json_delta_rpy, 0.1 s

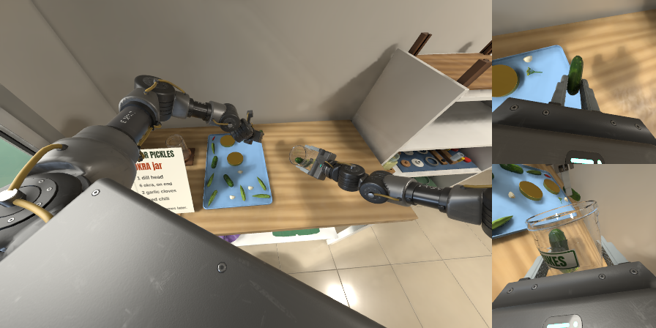R 635 1 161, 48 77 -42, 71 -5 71, 83. L 692 249 129, 68 -6 -73, -5 -100 4, 24. Base. Head 26 53. Camera 117 33 721, 54 26 -80, 43 -90 0

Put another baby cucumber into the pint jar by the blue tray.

{"right": {"grip": 0.64}, "left": {"position": {"x": -17.2, "y": -16.4, "z": 13.6}, "rotation": {"roll": -0.7, "pitch": 2.3, "yaw": -3.0}, "grip": 0.16}}
